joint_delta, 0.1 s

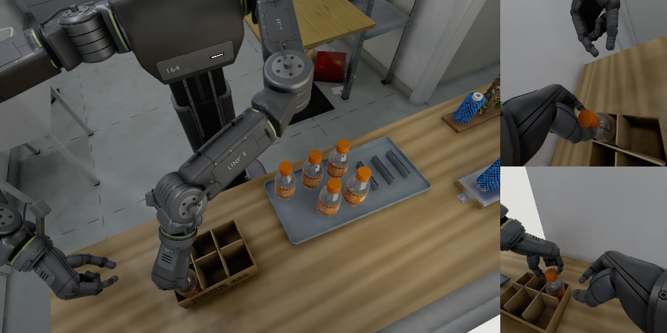R joints 99 77 -114 98 127 -30 7, 534 -303 1078, -3 64 -77, 100 5 0, 6, tips 13 26 104, 13 52 105, 5 37 62, -8 34 56, -18 33 50. L joints 82 -9 -94 58 67 -51 30, 569 -197 1027, 0 1 -100, -72 70 1, 15, tips 12 -20 105, 13 -58 106, 6 -37 55, -8 -35 49, -18 -34 45. Torso joints 820. Base. Camera 766 -58 1610, -55 13 -83, 35 93 -9

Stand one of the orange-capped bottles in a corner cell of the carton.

R500500500499501500499501t500499500i500500500m500500500r500500499l500500500 L499500499500499501500497t500500500i500500500m500500501r500500500l500501501 B500500500
